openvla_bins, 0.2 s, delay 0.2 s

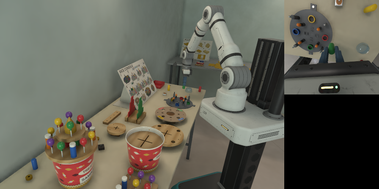R 327 -86 1565, -4 92 39, 10 -39 92, 19. Base. Camera 642, 4 -92 -39

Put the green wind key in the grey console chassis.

133 156 107 128 128 128 0 128 128 128
